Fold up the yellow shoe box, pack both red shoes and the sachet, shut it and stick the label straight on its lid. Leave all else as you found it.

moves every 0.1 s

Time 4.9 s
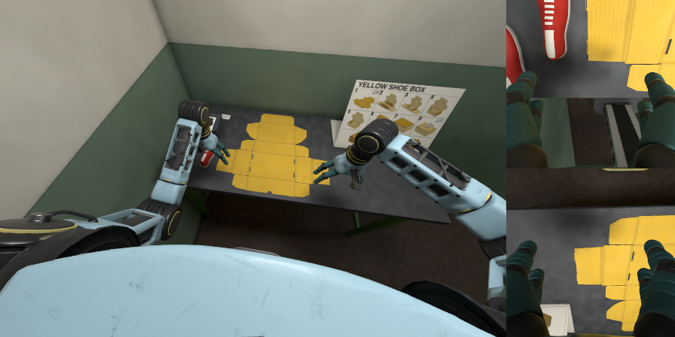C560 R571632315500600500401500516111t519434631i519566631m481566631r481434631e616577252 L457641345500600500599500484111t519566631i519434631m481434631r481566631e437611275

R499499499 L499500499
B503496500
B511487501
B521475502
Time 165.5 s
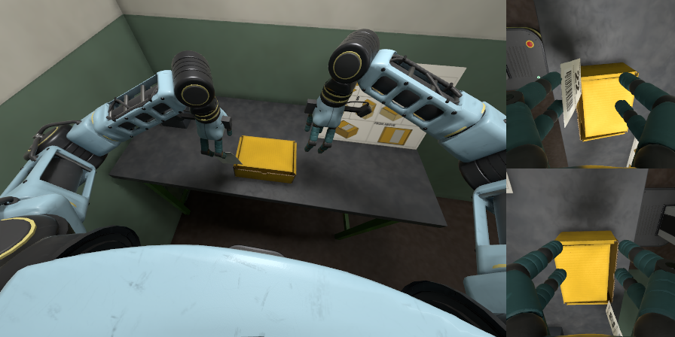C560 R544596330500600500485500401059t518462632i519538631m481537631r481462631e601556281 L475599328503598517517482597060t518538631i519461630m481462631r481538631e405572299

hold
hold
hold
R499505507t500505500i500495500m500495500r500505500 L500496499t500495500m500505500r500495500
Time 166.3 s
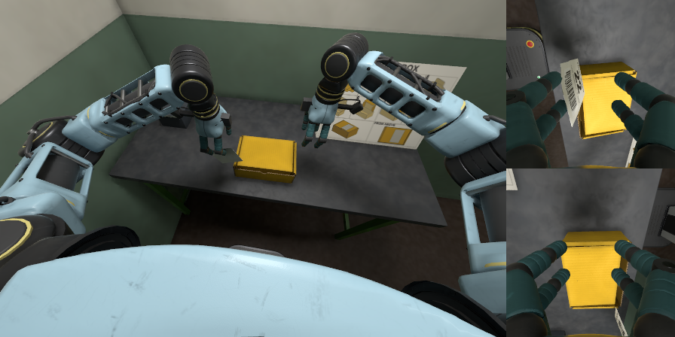C560 R543601338500600499485499401049t518468632i519533631m481532631r481467631e596557284 L475596328503598518517482597054t518532631i519461631m481467631r481533631e404569300

R498522533t500506500i500495500m500495500r500505500 L501485499t500495500m500505500r500495500e501486505
R499513520t500506500i500495500m500495500r500505500 L508491499505499501500t500495500m500505500r500495500e504486507
R500506510t500506500i500495500m500495500r500505500 L518498499511498502500t500495500m500505500r500495500e511486511
Rt500506500i500495500m500495500r500505500 L534506500521496503500t500495500m500505500r500495500e524483518
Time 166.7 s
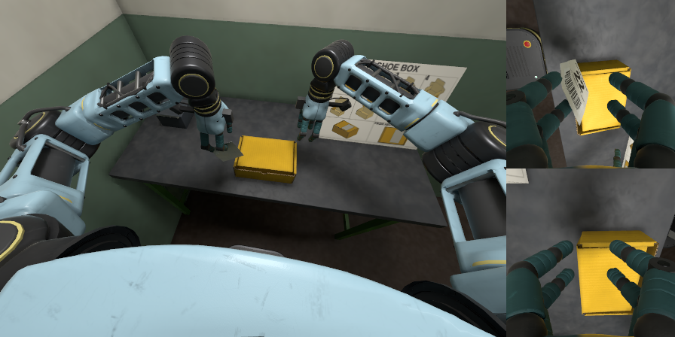C560 R543607347500600499486499401036t518475632i519527631m481527631r481473631e590558287 L477593328502598522517478596048t518526631i519461631m481472631r481528631e406564302

Rt500506500i500495500m500495500r500505500 L548511501530494504500t500495500m500505500r500495500e541478526
Rt500506500i500495500m500495500r500505500 L560515501537492504500t500495500m500505500r500495500e561475531
Rt500506500i500495500m500495500r500505500 L566517501540492503500t500495500m500505500r500495500e578471530
Rt500506500i500495500m500495500r500505500 L568517501538494502500t500495500m500505500r500495500e589469523
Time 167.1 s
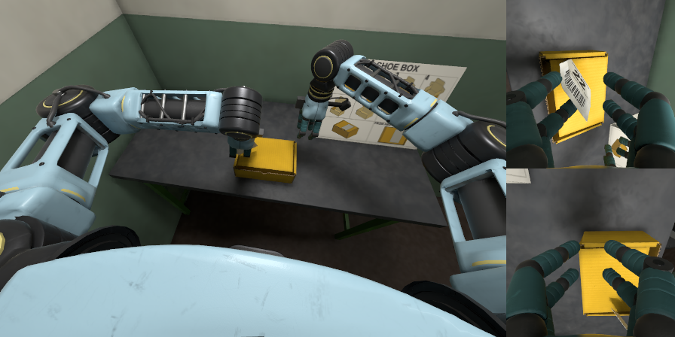C560 R543607347500600500486500401023t518482632i519522631m481521631r481478631e590558287 L494597330493584554511446584042t518520631i519462631m481478631r481522631e423557311

Rt500506500i500495500m500495500r500505500 L565516502532496501500t500495500m500505500r500495500e592471512
Rt500506500i500495500m500495500r500505500 L553513502522498501500t500495500m500505500r500495500e575481503
Rt500506499i500495500m500495500r500505500 L539509502513499500500t500495500m500505500r500495500e553490498
Rt500506499i500495500m500495500r500505500 L523505501t500495500m500505500r500495500e527497498
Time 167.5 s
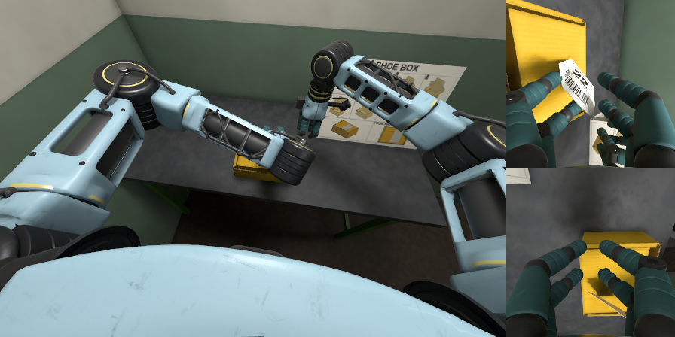C560 R543607347500600500486500401011t518489631i519516631m481516631r481484631e590558287 L512602332489564576510425565036t518514631i519462631m481483631r481517631e448550314

Rt500506500i500495500m500495500r500505500 L511502500t500495500m500505500r500495500
Rt500505500i500495500m500495500r500505500 Lt500495500m500505500r500495500
Ri500495500m500495500r500505500 Lt500495500m500505500r500495500
Ri500495500m500495500r500505500 Lt500495500m500505500r500495500
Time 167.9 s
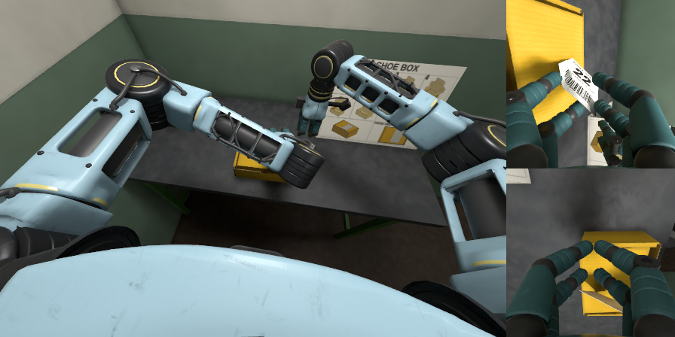C560 R543607347500600500486500401000t518495631i519511631m481510631r481489631e590558287 L515602332489563577509424564030t518508631i519462631m481489631r481511631e451549314

Ri500495500m500495500r500505500 Lt500496500m500505500r500495500
Ri500494500m500495500r500505500 Lm500505500r500494500
Rt500504498i500494497m500495498r500505498 Li500501500m500501500r500498500
Rt500511495i500484492m500485493r500514493 Lt500495497i500510499m500508496r500491495
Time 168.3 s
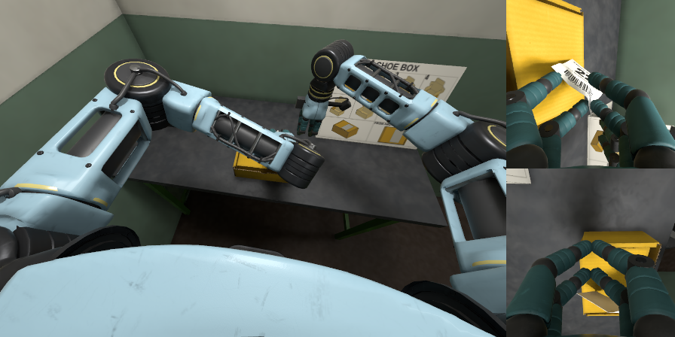C560 R543607347500600500486500401000t518495631i519508632m481507632r481493631e590558287 L515602332490563577509424564026t518505631i519462631m481492632r481507632e451549314

Rt500517491i500475485m500476485r500524486 Lt500488493i500523496m500519489r500481489
Rt500520488i500470480m500471480r500529481 Lt500482489i500533491m500528482r500472481
Ri500470480r500528481 Li500527491m500528481r500472481
Rt500519488 Lt500492495i500516494r500472481
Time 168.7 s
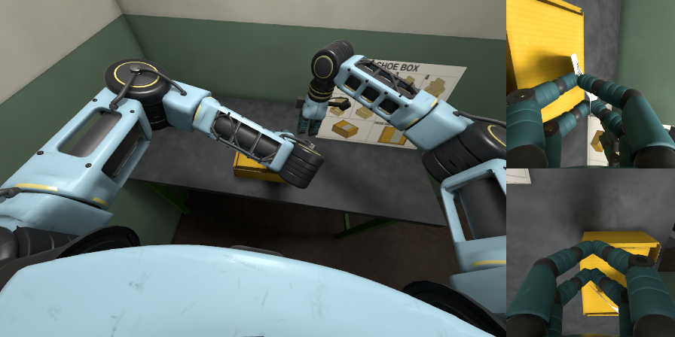C560 R543607347500600500486500401000t518497630i519507631m481505631r481495631e590558287 L515602332490563577509424564000t518494625i519481628m481494630r481505630e451549314

Li500514495
hold
hold
hold
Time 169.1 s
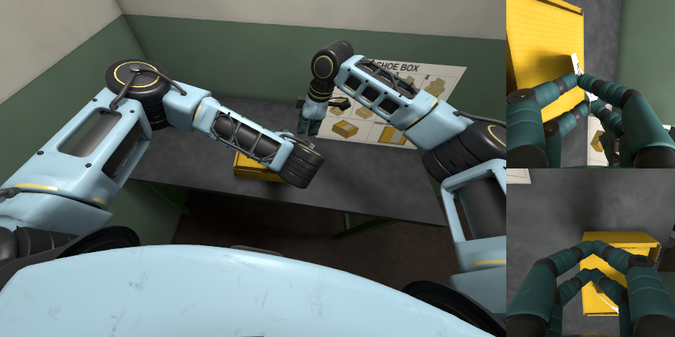C560 R543607347500600500486500401000t518497630i519507631m481505631r481495630e590558287 L515602332490563577509424564000t519494625i519481628m481494630r481505630e451549314

L503497500501506507500
Rt500515492i500475485m500477486r500522486 L506495501501513514500t500494496
Rt500518489i500471481m500473482r500526482 L508493501502518519500
Ri500470480m500472481r500527481 L509495501502520520500
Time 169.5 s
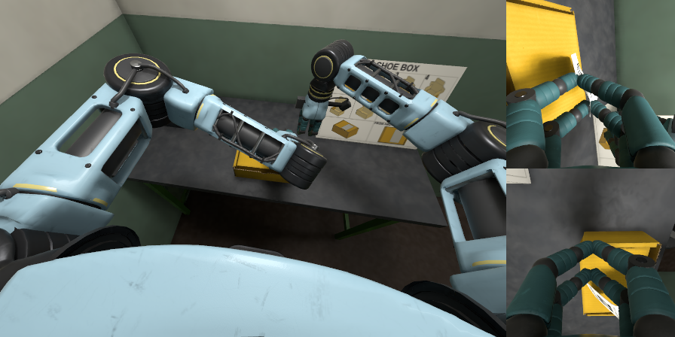C560 R543607347500600500486500401000t518497630i519507631m481505631r481495630e590558287 L517601333491561579525425561000t519494625i519481628m481494630r481505630e453547314

Rr500528481 L507503502501515515500
L503514503
Rt500519488 L501522501
R497500499 L499526497
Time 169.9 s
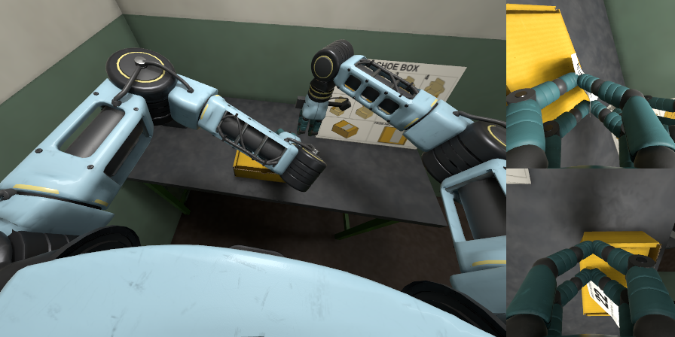C560 R543607347500600500486500401000t518497630i519507631m481505631r481495630e590558287 L519604334493559580542429556000t519494625i519481628m481494630r481505630e455546313

R487502500 L499525490
R473506501 L497525486
R454510502 L497523485
R440514503 L497523487
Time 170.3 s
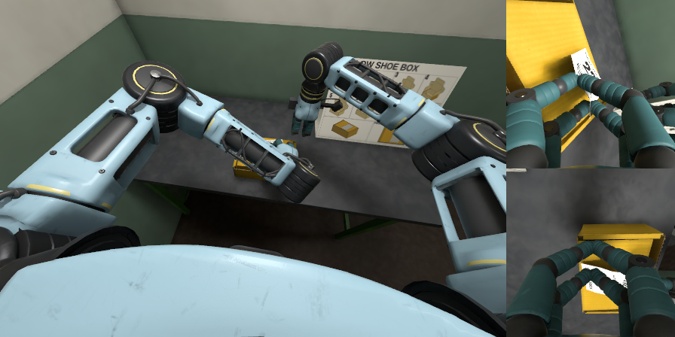C560 R536608348500600500486500401000t518498630i519507631m481505631r481495630e585559290 L518613331493559580542429556000t519494625i519481628m481494630r481505630e457551313

R440514503 L497520490
R449512503 L498517492
R468507501 L499511494
R484503500 L500506496
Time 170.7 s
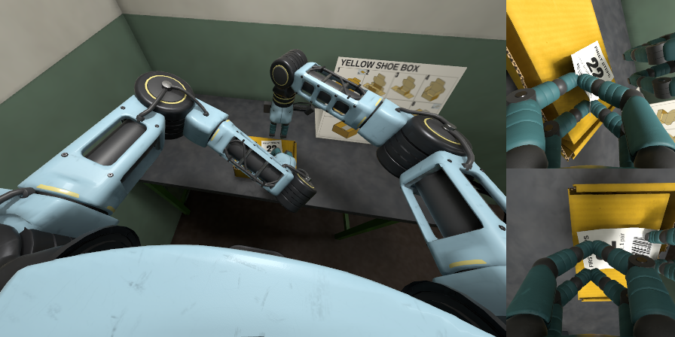C560 R519613349500600499486499401000t518498630i519507631m481505631r481495630e572561293 L518619328493559580542429556000t519494625i519481628m481494630r481505630e459554312

Lm500528481
hold
hold
hold
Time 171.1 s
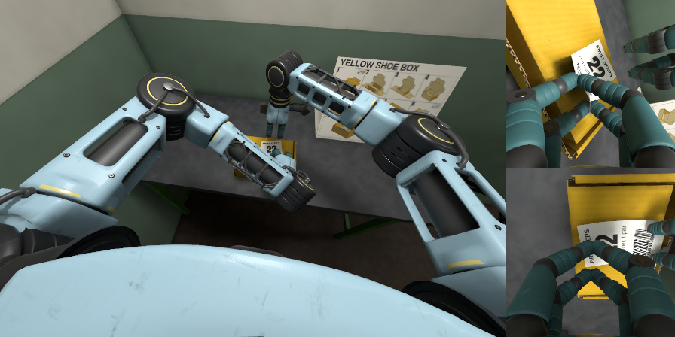C560 R518613349500600500486500401000t518498630i519507631m481505631r481495630e570561294 L518619328493559580542429556000t519494625i519481628m481494630r481505630e459555312

L498499499500503500500
L498499499500505500500
L497499499500507500500
L497500498500508500500
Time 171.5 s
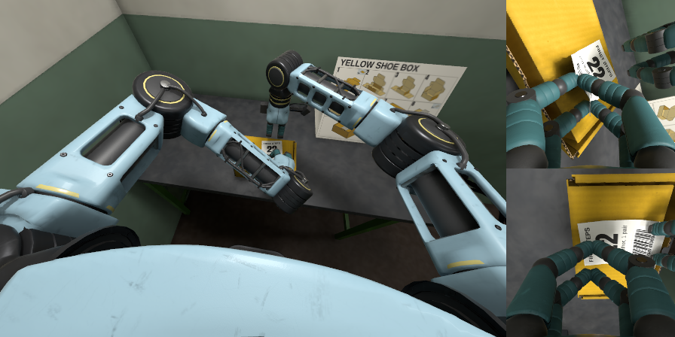C560 R518613349500600500486500401000t518498630i519507631m481505631r481495630e570561294 L518619328497559580545429554000t519494625i519481628m481494630r481505630e457554313

L496500498500508500500r500472481
L497500498500508500500
hold
hold
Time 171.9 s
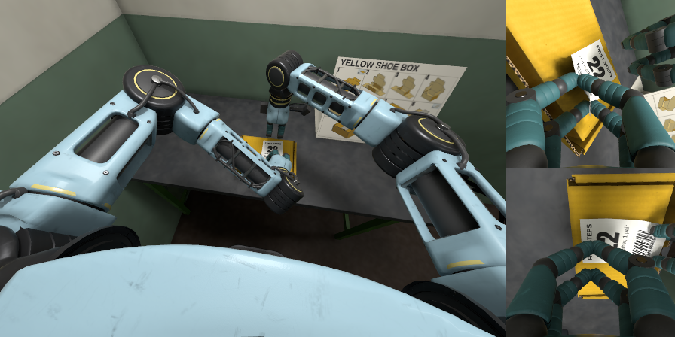C560 R518613349500600500486500401000t518498630i519507631m481505631r481495630e570561294 L517619327504559580549429550000t519494625i519481628m481494630r481505630e454552313

hold
hold
R499511496
R498521494e501507498 L499499499i501513496
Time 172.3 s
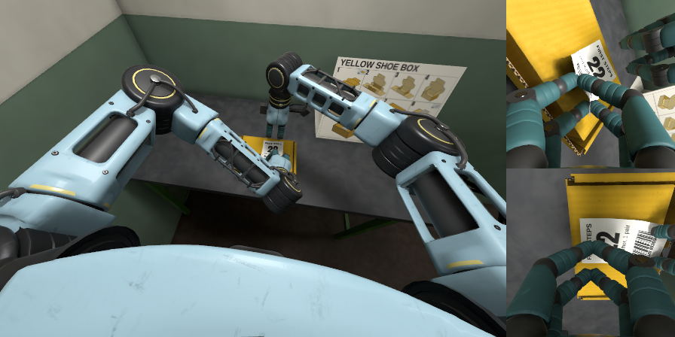C560 R518615349500600500486500401000t518498630i519507631m481505631r481495630e570561294 L517619327504559580549429550000t519494625i519481628m481494630r481505630e454552313

R498526493 Li501513496
R499524493
R500519494 Li501513495
R500515496 Li501513495
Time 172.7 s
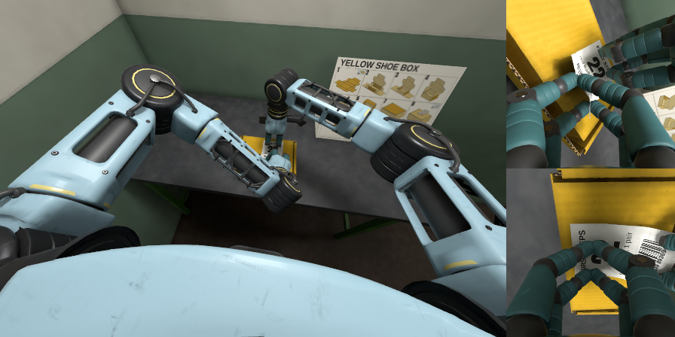C560 R517622347500600500486500401000t518498630i519507631m481505631r481495630e571564293 L517619327504560580549429550000t519494625i519481629m481494630r481505630e454552313

R500511498 Li501513495
R500509499 Li501513495
R500507499 Li501513495
R500508500 Lt499496497i501510497m501522486r501478486
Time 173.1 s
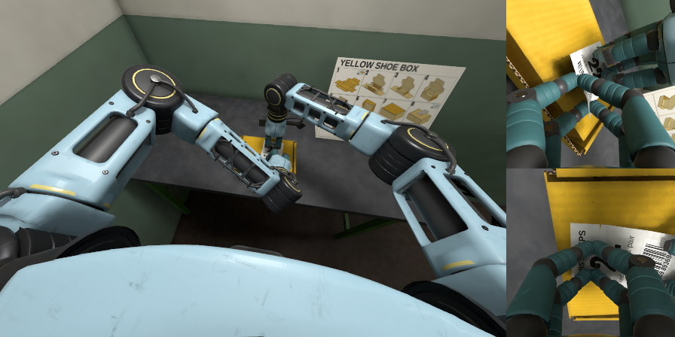C560 R517624347500600500486500401000t518497630i519507631m481505631r481495630e571566293 L517619328504559580550429550000t519494625i519481628m481494630r481505630e454552314

R500507500 Lt500499499i500503499m500508496r500492496
L500499500t500501500i500499500m500499500r500501500
Lt500503500i500496500m500497500r500503500
L500498500t500505501i500495501m500495500r500505500
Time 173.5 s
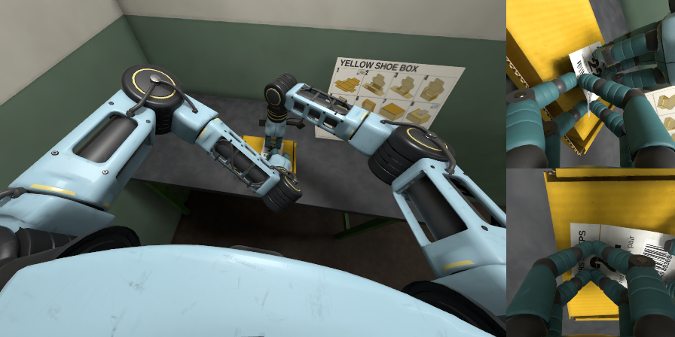C560 R517625348500600500486500401000t518497630i519507631m481505631r481495630e571566293 L517619328504559580550429550001t519496625i519479628m481492631r481507630e454552314

Lt500519504i500489502m500489500r500512500
Lt500519505i500492502m500488500
Lt500516504i500497502m500489500r500508501
Li500503501
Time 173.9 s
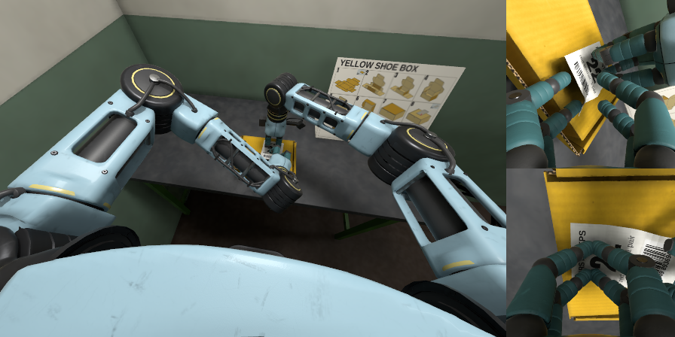C560 R517624348500600500486500401000t518497630i519507631m481505631r481495630e571566293 L517619328504559580549429550027t519515630i519471631m481482631r481517631e454552314

Li500507500m500494500
Lt500502501i500509500
Li500508500
Lm500500501
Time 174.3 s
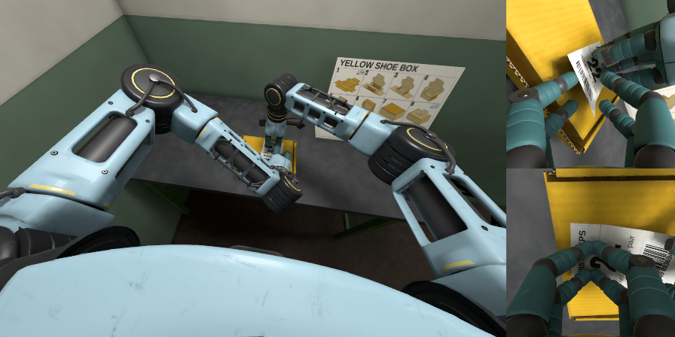C560 R517624348500600500486500401000t518497630i519507631m481505631r481495630e571566293 L517619328504559580549429550021t519518631i519480631m481477631r481518631e454552314

Lm500504500
hold
L499500499
L499499496m500502500
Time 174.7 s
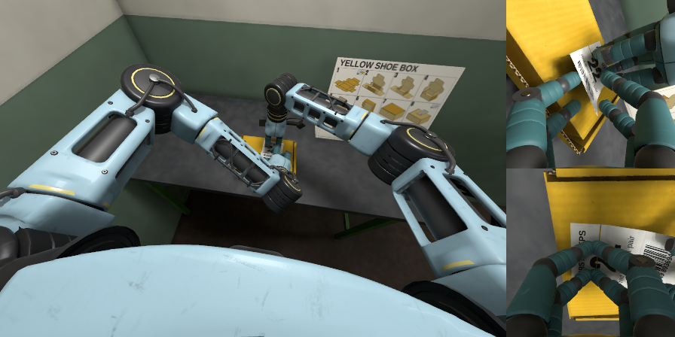C560 R517624348500600500486500401000t518497630i519507631m481505631r481495630e571566293 L517619328504559580549429550019t519518631i519482631m481481631r481518631e454552314

L498498491
L498498487
L498496483
L498494481
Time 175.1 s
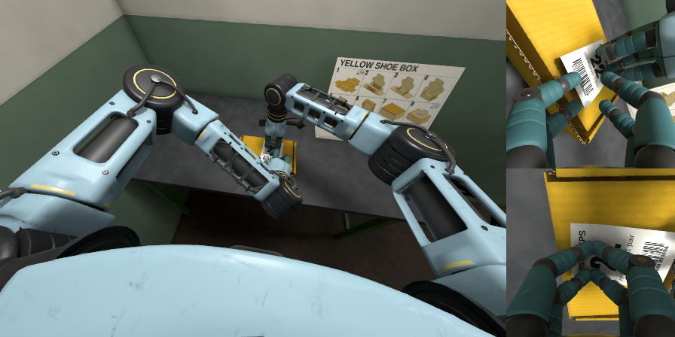C560 R517624348500600500486500401000t518497630i519507631m481505631r481495630e571566293 L516618323504559580549429550019t519518631i519482631m481482631r481518631e455552314

L498494484
L498496490
hold
hold
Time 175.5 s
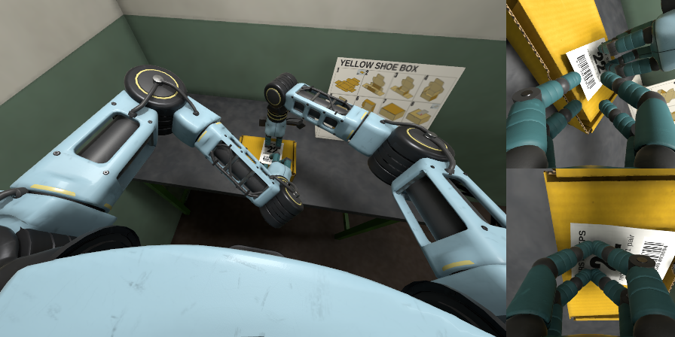C560 R517625348500600500486500401000t518497630i519507631m481505631r481495630e571566294 L516616320504559580549429550019t519518631i519482631m481482631r481518631e456552314

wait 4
L500501501
hold
hold
L500500501
hold
hold
R500505500 L499500501t500501500i500499500m500499500r500501500
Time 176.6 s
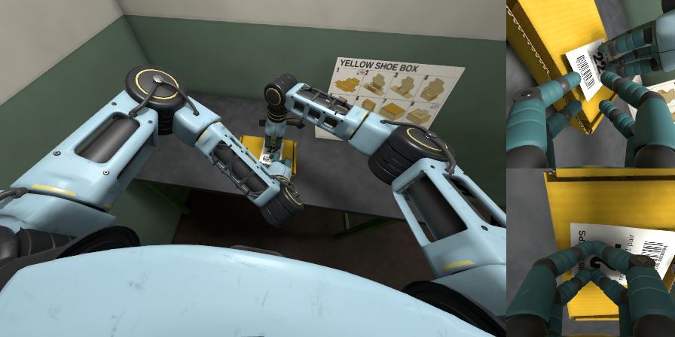C560 R517624348500600500486500401000t518497630i519507631m481505631r481495630e571566293 L516617320504559580549429550019t519518631i519482631m481482631r481518631e456552314

R500499500 L492497501497500500500t500513500i500487500m500487500r500513500
R500493498 L482494503493500500500t500520500i500480500m500480500r500520500
R498490489 L466488506487500501500
R497489478 L451482509482500501500
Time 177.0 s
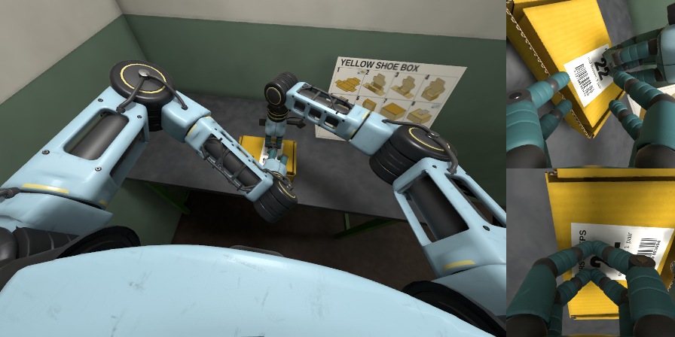C560 R517623346500600500486500401000t518497630i519507631m481505631r481495630e571565292 L511615321504565576550433555051t519535631i519467631m481467631r481533631e448549314

R496494474 L439477509477500501500
R496502477 L433475510475500501500
R497509486 L431474511473500502500
R499512493 L431474512473500501500
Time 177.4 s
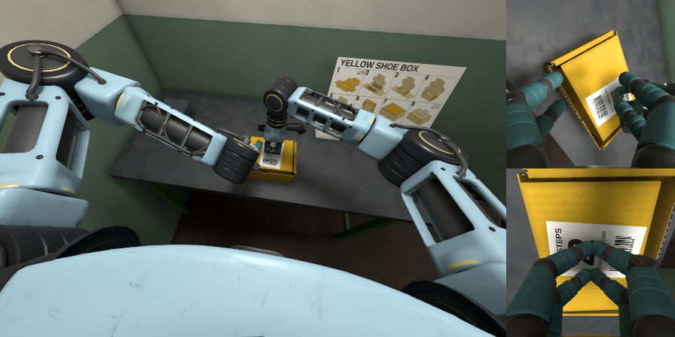C560 R516623340500600501486501401000t518497630i519507631m481505631r481495630e576567291 L490608324502582556551450570059t519538631i519462631m481462631r481538631e418541310

R500511497 L433475512473499501500
R501507498 L437476511475499501500
L449480508480500500500
R501504498 L463486506485500500500
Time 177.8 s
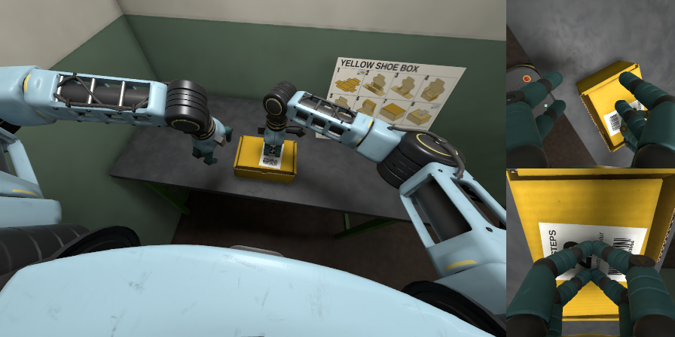C560 R516625339500600500486500401000t518497630i519507631m481505631r481495630e576568291 L470601328502595532551472581059t519538631i519462631m481462631r481538631e395539295

R501498498 L478492504491500500500
R501493495 L490496502495500501500
R499489485
R497489474
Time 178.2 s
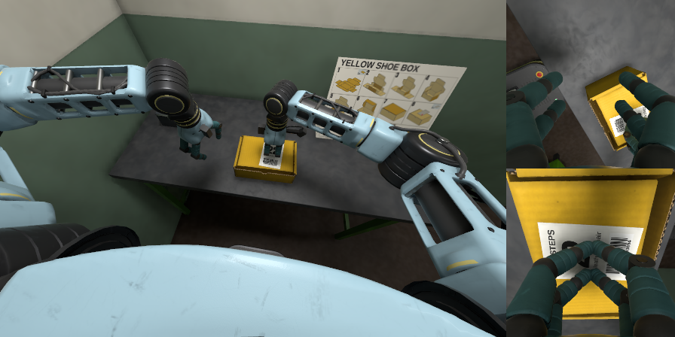C560 R516624338500600500486500401000t518497630i519507631m481505631r481495630e577567291 L464599328502597524551479583059t519538631i519462631m481462631r481538631e391539291

R497495472
R498502476
R499509485e504502498
R500512492
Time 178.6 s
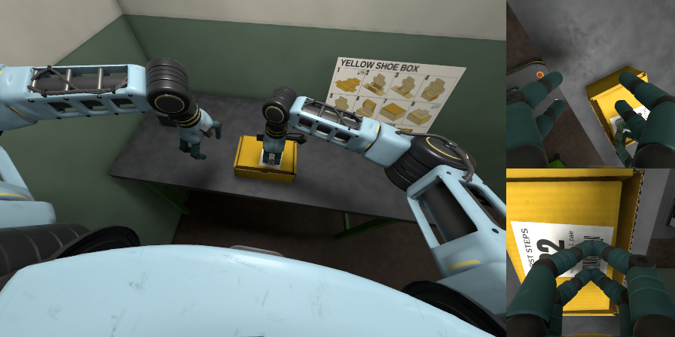C560 R515623330500600500486500401000t518497630i519507631m481505631r481495630e580568290 L464599328501597524551479583059t519538631i519462631m481462631r481538631e391539291

R500511497
hold
R500504499
R501503499
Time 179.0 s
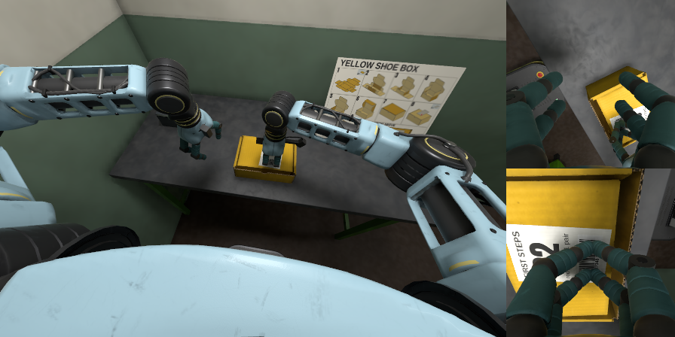C560 R515625330500600500486500401000t518497630i519507631m481505631r481495630e580568290 L464599328501597524551479583059t519538631i519462631m481462631r481538631e391539291

R501497499
R501490499
R501482499
R503475498
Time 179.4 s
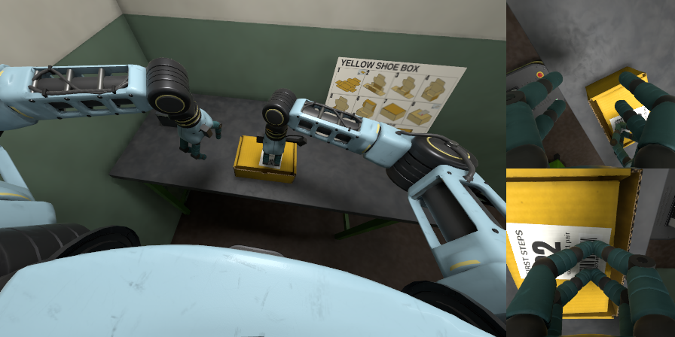C560 R515623330500600500486500401000t518497630i519507631m481505631r481495630e581567289 L464599328501597523551479583059t519538631i519462631m481462631r481538631e391539291

R511467497
R521460495t500518489i500471481m500473481r500527482
R535457494t500506495i500483489m500485490r500515490
R547457492t500485501i500509499m500511500r500488500
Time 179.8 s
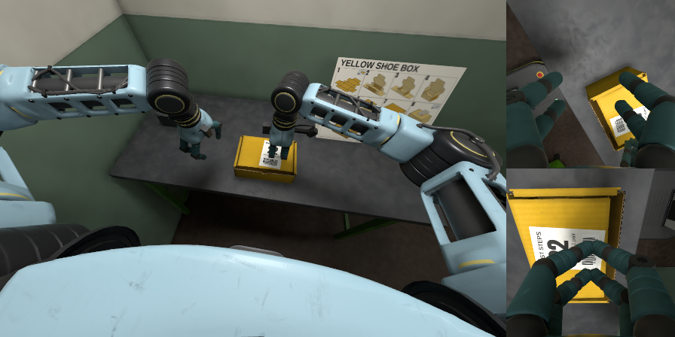C560 R521611329500600501486501401000t518497630i519507631m481505630r481495630e586563289 L464599328502597524551479583059t519538631i519462631m481462631r481538631e391539291

R554460490t500467501i500528501m500531501r500469501
R555463490i500530501m500532501r500468501
R546470491t500477500i500525501r500475501
R534478493
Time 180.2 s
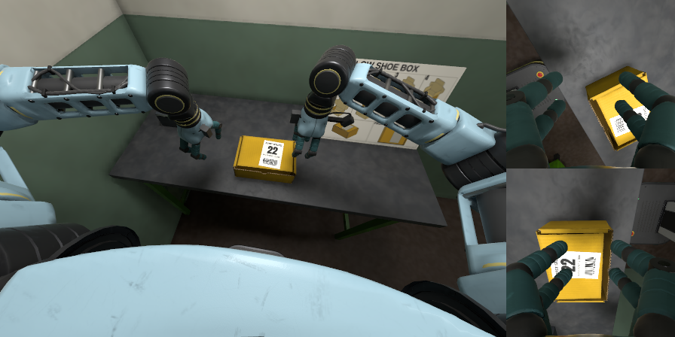C560 R537599326500600501486501401050t518466631i519532631m481533631r481467631e599558282 L464599328501597524551479583059t519538631i519462631m481462631r481538631e391539291

R520487496
Rt500499500
hold
hold
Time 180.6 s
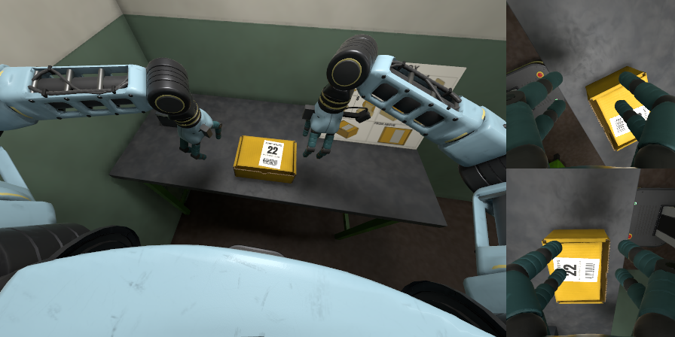C560 R542596325500600500486500401059t518462631i519537631m481538631r481462631e602557280 L464599328501597524551479583059t519538631i519462631m481462631r481538631e391539291

hold
hold
hold
L500499498
